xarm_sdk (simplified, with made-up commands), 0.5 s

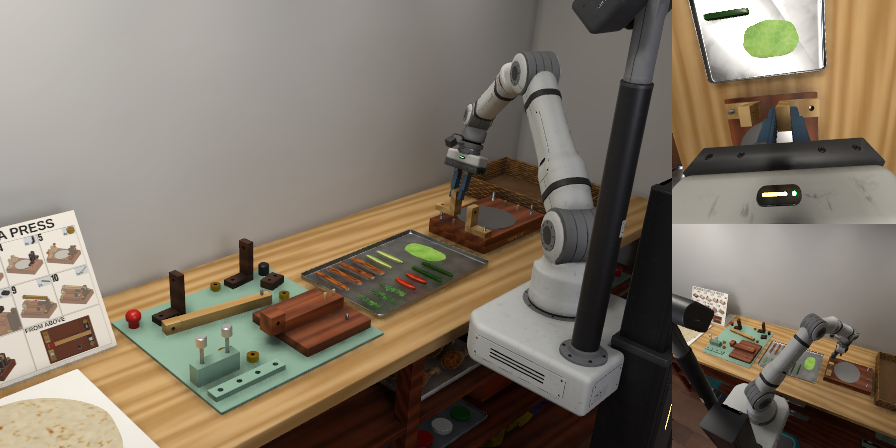R 570 -282 135, 0 27 -96, 100 0 -1, 18. Base. Camera -616 1355 890, 66 -64 -40, -69 -73 4
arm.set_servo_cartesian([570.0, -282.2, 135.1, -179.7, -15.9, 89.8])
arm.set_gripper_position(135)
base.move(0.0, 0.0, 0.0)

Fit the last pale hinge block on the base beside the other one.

arm.set_servo_cartesian([570.1, -282.3, 126.8, -179.8, -15.8, 89.8])
arm.set_gripper_position(0)
base.move(0.1, 0.0, 0.0)
